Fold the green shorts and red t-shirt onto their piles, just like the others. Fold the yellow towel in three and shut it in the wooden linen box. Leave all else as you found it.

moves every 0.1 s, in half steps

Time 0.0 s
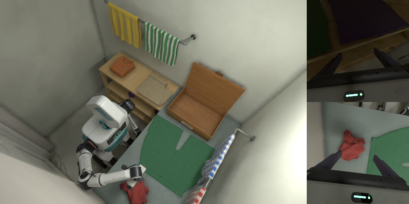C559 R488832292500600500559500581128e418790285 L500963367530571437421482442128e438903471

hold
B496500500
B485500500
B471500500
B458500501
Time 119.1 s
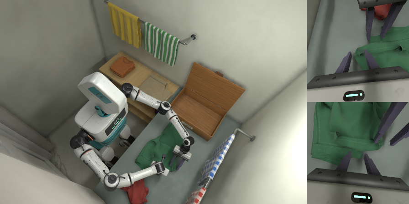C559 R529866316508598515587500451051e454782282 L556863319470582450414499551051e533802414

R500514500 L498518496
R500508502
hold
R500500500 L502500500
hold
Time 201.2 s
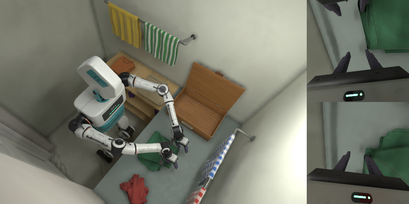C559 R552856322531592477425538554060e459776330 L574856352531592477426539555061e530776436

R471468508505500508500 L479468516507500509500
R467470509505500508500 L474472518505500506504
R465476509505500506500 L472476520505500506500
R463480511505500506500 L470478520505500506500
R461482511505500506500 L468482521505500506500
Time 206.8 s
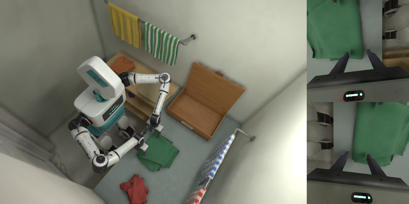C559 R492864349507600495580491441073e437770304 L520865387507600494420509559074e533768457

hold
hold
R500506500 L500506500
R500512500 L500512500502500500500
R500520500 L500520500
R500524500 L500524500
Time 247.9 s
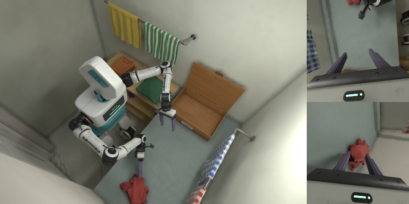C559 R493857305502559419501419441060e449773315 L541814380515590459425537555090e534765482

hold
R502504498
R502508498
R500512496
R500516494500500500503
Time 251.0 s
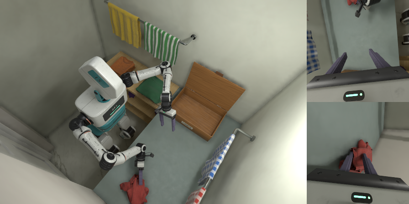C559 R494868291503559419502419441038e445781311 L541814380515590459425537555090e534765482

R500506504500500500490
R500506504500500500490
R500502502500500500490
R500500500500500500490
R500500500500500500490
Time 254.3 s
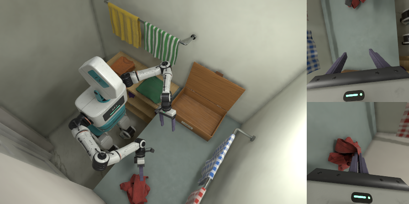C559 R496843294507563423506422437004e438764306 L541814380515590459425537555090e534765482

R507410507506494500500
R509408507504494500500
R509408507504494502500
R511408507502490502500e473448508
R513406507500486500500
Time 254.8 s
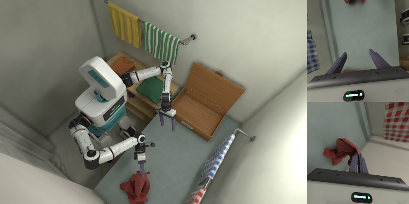C559 R498817296512567426512425434004e430750306 L541814380515590459425537555090e534765482

R513406511498484498500
R515406511496484498500
R517408509496484500500
R517408511496484500500
R517408513496484498500
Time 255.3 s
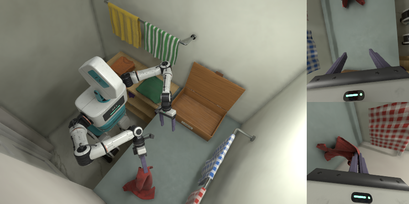C559 R503791299525565428521424439004e422739308 L541814380515590459425537555090e534765482

R519406514496484498500
R519408514498484498500
R519408516496484498500
R521408518496482500500e486468521
R522408520496482500500
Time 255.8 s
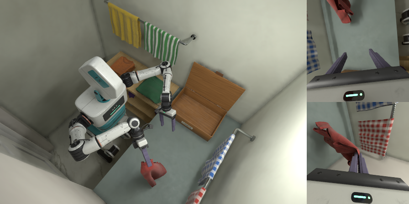C559 R507768302535562430527422444004e418731313 L541814380515590459425537555090e534765482

R522408520496484498500
R521410518496484498500 L500500500
R522410520496484498500
R524410520496484498500
R524410522496484498500
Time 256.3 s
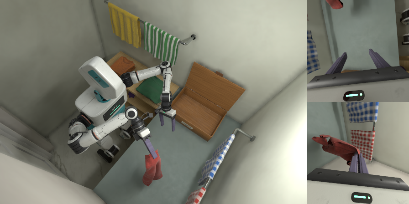C559 R514741308548560436536420451004e419725320 L541814380515590459425537555090e534765482

R522416522496484498500
R521428518496486498500
R517442515496488498500
R511462511496492498500
R506476504
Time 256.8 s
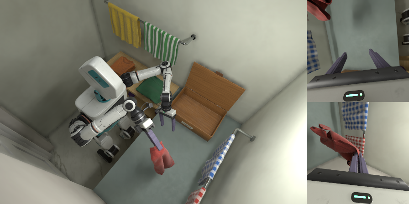C559 R519724313555558441540419457004e421721327 L541814380515590459425537555090e534765482

hold
R502498500
R500500500
R500500500500498500500
hold
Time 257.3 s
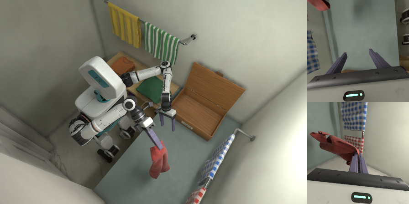C559 R519722313556558441540418458004e422721328 L541814380515590459425537555090e534765482

hold
hold
hold
hold
hold
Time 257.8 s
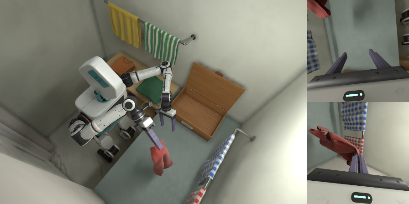C559 R519722313557558441540418458004e422721328 L541814380515590459425537555090e534765482

hold
hold
hold
hold
hold
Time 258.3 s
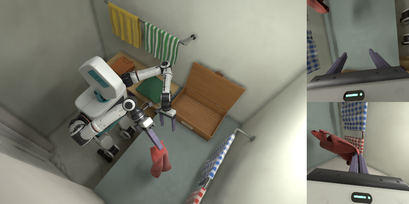C559 R519722313557558441540418458004e422721328 L541814380515590459425537555090e534765482

hold
hold
hold
hold
hold
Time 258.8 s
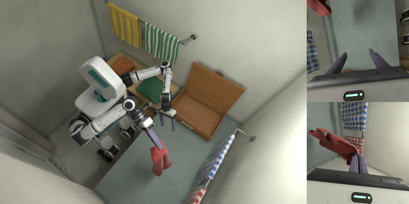C559 R519722313557558441540418458004e422721328 L541814380515590459425537555090e534765482

hold
hold
hold
hold
hold
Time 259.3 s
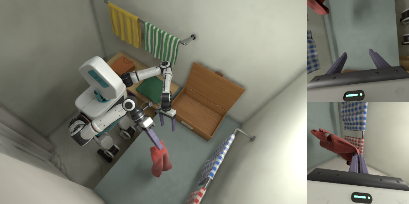C559 R519722313557558441540418458004e422721328 L541814380515590459425537555090e534765482

hold
hold
hold
hold
hold
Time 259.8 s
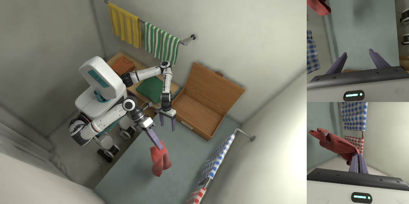C559 R519722313557558441540418458004e422721328 L541814380515590459425537555090e534765482

hold
hold
R500504502500498500500
R500508506500496502500
R499514510500490504500
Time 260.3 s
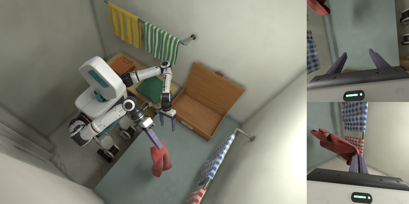C559 R519723314557558442541418459004e421721327 L541814380515590459425537555090e534765482

R501522514502484504500
R499532518502480504500
R498538522502476506500
R498540524503474508500
R500540526503474508500
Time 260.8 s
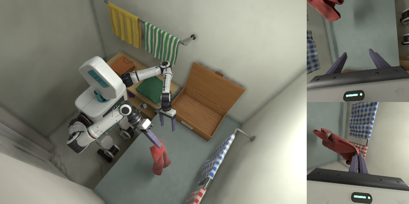C559 R519731319564562454552421467004e417725319 L541814380515590459425537555090e534765482

R500542526503474508500
R498542526503474508500
R496542526503474506500e484520473
R496542526503472506500
R498542526503472508500
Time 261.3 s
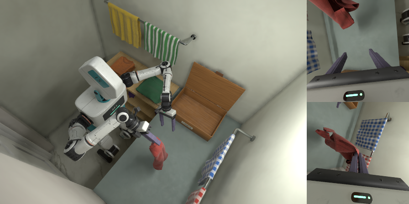C559 R518743326569567473564426480004e413731311 L541814380515590459425537555090e534765482

R498542526503474508500
R498542526501474508500
R496540526502474506500
R496540526503474506500
R496542524503474508500
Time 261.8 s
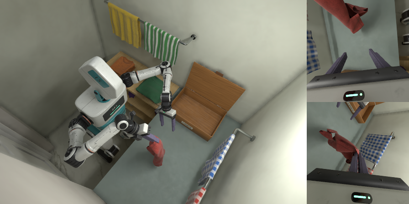C559 R517754334569572492572431495004e413739304 L541814380515590459425537555090e534765482

R496542524503474508500
R494538524503474506500
R494532522502478506500
R497526518502484504500
R497518512502488504500
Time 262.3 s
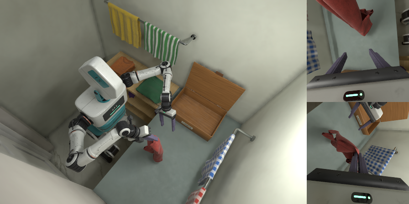C559 R516764340565576508575435509004e414745301 L541814380515590459425537555090e534765482

R498510506500492502500
R500504502
hold
hold
hold
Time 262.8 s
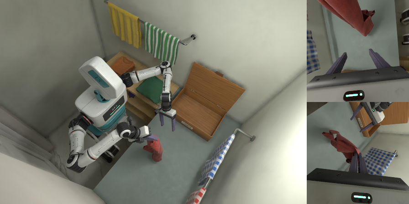C559 R516766340564576510575435512004e414746300 L541814380515590459425537555090e534765482

hold
hold
hold
hold
hold
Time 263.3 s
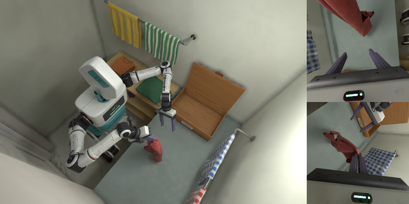C559 R516766340564576510575435512004e414746300 L541814380515590459425537555090e534765482

hold
hold
hold
hold
hold
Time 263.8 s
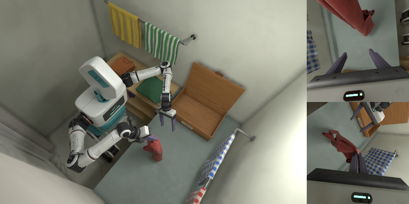C559 R516766340564576510575435512004e414746300 L541814380515590459425537555090e534765482

hold
hold
hold
hold
hold
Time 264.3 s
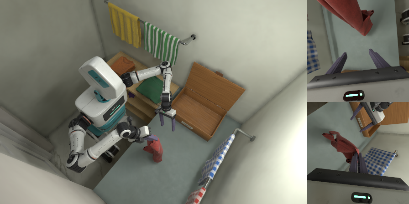C559 R516766340564576510575435512004e414746300 L541814380515590459425537555090e534765482

hold
hold
hold
hold
hold
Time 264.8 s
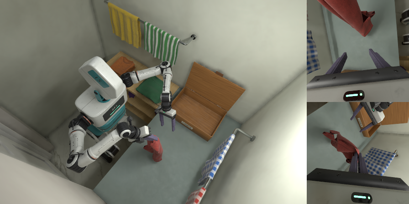C559 R516766340564576510575435512004e414746300 L541814380515590459425537555090e534765482

hold
hold
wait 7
R496502502
R490504505
R479508508
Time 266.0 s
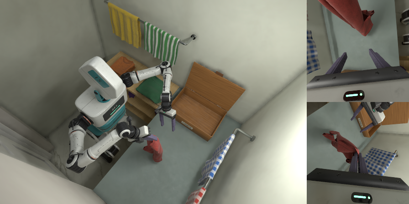C559 R515766341564576510575435512004e413747300 L541814380515590459425537555090e534765482

R471514512
R465524515500500502500e473500492
R465534515
R479544506500502502500
R500554494500504502500
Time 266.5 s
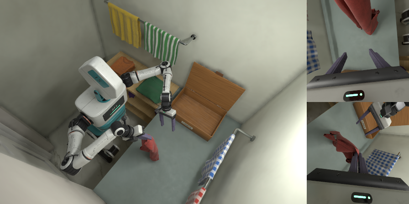C559 R507774344564577509576436511004e407748297 L541814380515590459425537555090e534765482

R517554485500506502500
R526550480500506500500
R530548478500506500500
R530548476500506500500
R530548474500508500500
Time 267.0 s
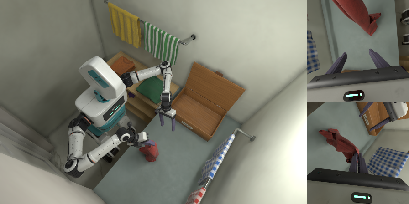C559 R514788339563577506577436506004e410754295 L541814380515590459425537555090e534765482

R532544475498508498500
R532544475498510496500
R532544475500510496500
R534544473498510496500
R534544473498512496500e518514501
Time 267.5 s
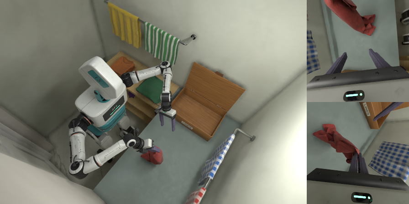C559 R523801331566575499575434500004e414760295 L541814380515590459425537555090e534765482

R534544475498512496500e520512504
R534542475498512496500e520514504
R534542473500512496500
R536542471500512496500
R536540473498510496500
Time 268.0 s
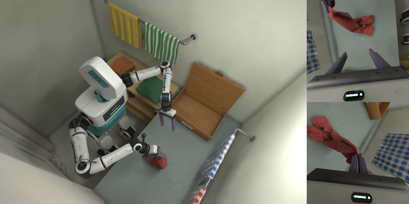C559 R532812325567573492573432492004e420765296 L541814380515590459425537555090e534765482

R536540473498510496500
R538538473500512496500
R538538471500512496500
R538538471498512496500
R538536473498512496500
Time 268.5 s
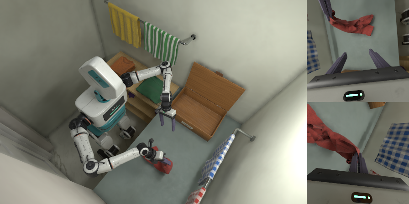C559 R544824316568571484569430485004e428771298 L541814380515590459425537555090e534765482

R540534473498512496500
R540534471498510496500
R540532471500510494500
R538530471500510494500
R534526475498510496500
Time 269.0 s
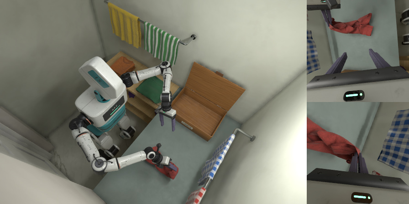C559 R555833309569568476565427478004e437778303 L541814380515590459425537555090e534765482

R528518480498508498500
R519512490500504498500
R511506493500502498500
R504502496
hold
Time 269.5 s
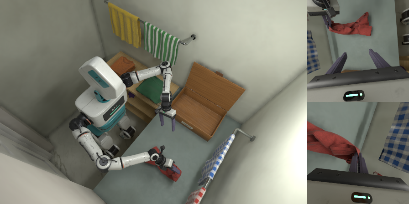C559 R559836305569567473563426476004e441780306 L541814380515590459425537555090e534765482

hold
hold
hold
R502504498500502498500
R504510496
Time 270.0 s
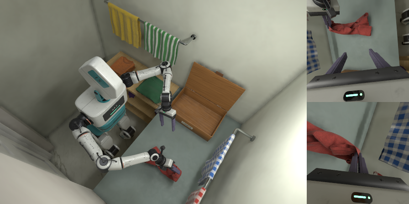C559 R560837305569567473562426476004e441781306 L541814380515590459425537555090e534765482

R506520497500504498500
R510528495498504496500e511510509
R515536493498506496500
R517544491498506496500
R517548489498506494500
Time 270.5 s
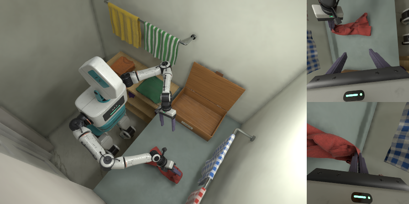C559 R563845304570565469559424474004e444785309 L541814380515590459425537555090e534765482

R517546489498506494500
R515538491498506496500
R511530493498506496500
R506522497
R504512496
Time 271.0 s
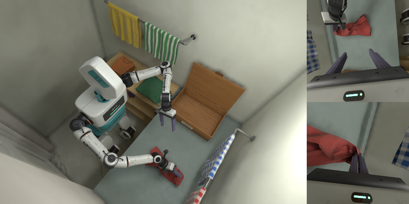C559 R566855301571562465555421472004e447792314 L541814380515590459425537555090e534765482

R502506498
hold
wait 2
R500498500500500500531
hold
hold
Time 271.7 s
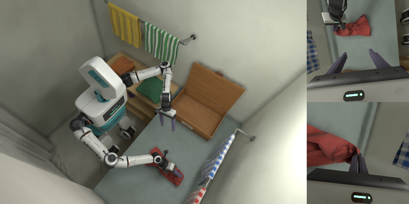C559 R567856301571562465555421472004e448793314 L541814380515590459425537555090e534765482

hold
hold
hold
hold
hold
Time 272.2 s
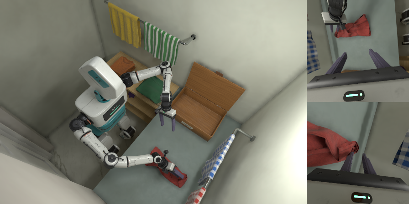C559 R567856301571562465555421472035e448793314 L541814380515590459425537555090e534765482

R498496502500502500500 L498502498
R492488503500502502500 L496506498502500502494
R483474507502502504500 L495514494502500504500
R475464508503502506504 L491520489504500504486
R465454511505504508500 L487526487505500506500
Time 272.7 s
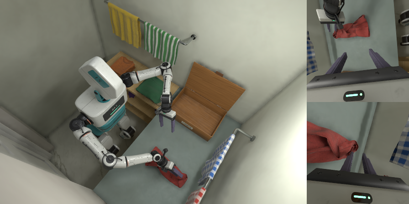C559 R564852302569563465556423471035e446789311 L540816379513591460425535556090e535766479

R455450514505506510506 L483532485507498509487
R443454515507506513500 L480538480507498511500
R433462515509506517500 L478542476507500511495e507506464
R425472514510508523500 L478542474507500509500e505502458
R418478515512510527505 L478540474507500507496
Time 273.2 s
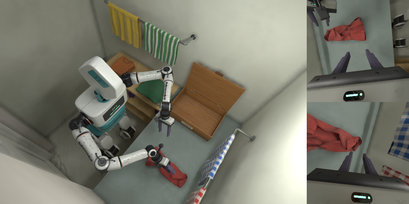C559 R549839306559573466563432463041e438778304 L535826373505594467422524557064e537767469

R417484513512512527500 L478540476507500507500
R415488511512510527500 L480540476507500507496
R413490509512510527500 L478540474507500507500
R413492509512510527504 L476540472507500507495
R413496511514510527500 L474542472507498507500
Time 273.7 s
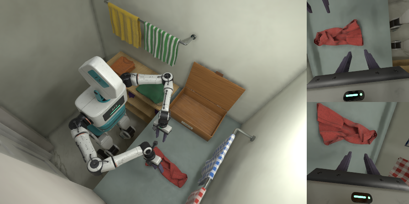C559 R526835309536588470573453451050e431771300 L529837366499597474420515559051e538771457

R411498511514510529500 L472546470507498507496
R413502511510508529500 L471552464505500506500
R417506511508506527500 L469556459505500508496e491522443
R421508510508504525500 L469556459503500508500
R429510510508502523500e483494493 L469554459503500506500
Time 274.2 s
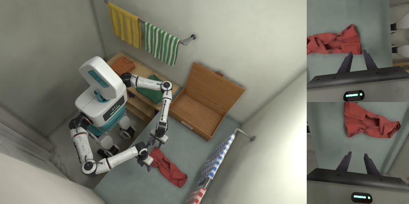C559 R500836312510597477579479442050e425769297 L520853355491598481419504559043e536777442

R443510509506502521500 L473546464504500504500
R457510507505502516500 L478536472502500502500
R472508504503500510500 L488524481500500502500
R482504503502500506500 L493514489
R492502501 L496506496
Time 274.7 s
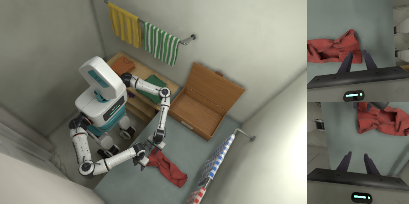C559 R489838314498598481580490441050e423769296 L515862348488598483419500559043e533783433

L498502498
hold
L500500500
R500500500
L502502500502500500500
L504504498
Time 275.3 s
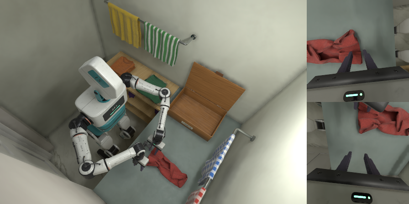C559 R489838314497598481580491441050e423769296 L515862348488598483419500559043e533783433

L506508498502500498500
L510512499504500496500
L512518499506500495500
L514520497506500495500
L516522497506500495500
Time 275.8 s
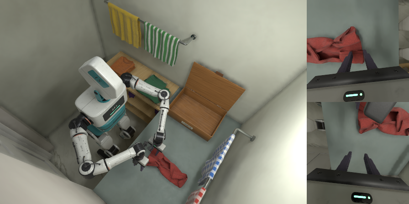C559 R489838314497598481580491441050e423769296 L518866348491599488419500559043e531784429

L516522497506500495500
L514518497506500497500
L510514497504500496497
L508510499502500496500
L504506498502500498500
